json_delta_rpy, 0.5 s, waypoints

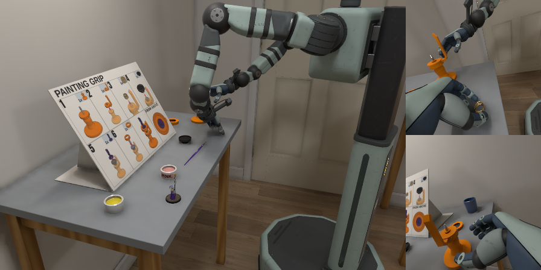R 526 141 875, -25 87 -42, 96 27 -1, 48, tips 13 9 105, 18 70 106, 3 70 105, -10 70 102. L 374 262 813, -33 -39 -86, -76 65 0, 14, tips 13 -21 104, 13 -58 105, 5 -37 62, -9 -34 55. Base. Camera -244 1151 1258, 57 -72 -40, -78 -62 0

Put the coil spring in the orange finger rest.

{"right": {"position": {"x": 0.1, "y": 0.2, "z": -0.1}, "grip": 0.60, "thumb": {"thumb_x": 0.2, "thumb_y": 0.1, "thumb_z": 0.0}, "index": {"index_x": 0.0, "index_y": 0.4, "index_z": -0.1}, "middle": {"middle_x": 0.0, "middle_y": -0.2, "middle_z": 0.0}, "ring": {"ring_x": -0.1, "ring_y": 0.4, "ring_z": 0.0}}, "left": {"position": {"x": -0.1, "y": 0.1, "z": 0.0}, "grip": 0.07, "thumb": {"thumb_x": 0.1, "thumb_y": -6.5, "thumb_z": -0.8}, "index": {"index_x": 0.1, "index_y": 5.5, "index_z": 0.2}, "middle": {"middle_x": 0.0, "middle_y": -0.1, "middle_z": -1.0}, "ring": {"ring_x": 0.0, "ring_y": -0.3, "ring_z": -0.4}}, "base": {"forward": -0.1, "left": 0.1, "turn_left": 0.0}}
